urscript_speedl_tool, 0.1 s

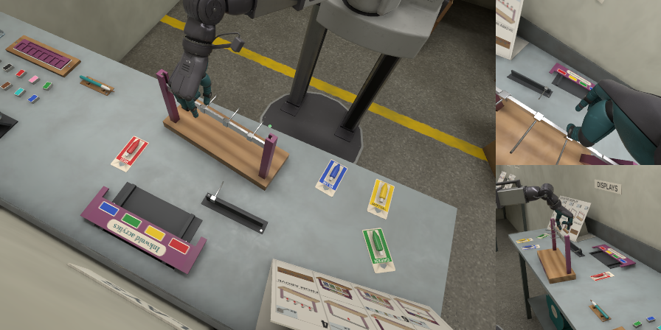R -89 588 463, 15 99 2, -55 10 -83, 12, tips 15 25 122, 15 69 123, 6 35 85, -8 31 78, -18 32 70. Base. Camera 820, 4 89 46, 100 -5 0

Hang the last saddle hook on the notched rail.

speedl(in_tool([0.104, 0.165, 0.118, 0.03, -0.23, -0.12]), a=5)
rq_move(243)
set_thumb([0.000, 0.046, -0.010])
set_index([0.010, -0.054, -0.001])
set_middle([0.003, -0.012, -0.029])
set_ring([0.000, -0.009, -0.017])
set_little([-0.001, -0.002, -0.015])
set_base([0.000, 0.000, 0.00])
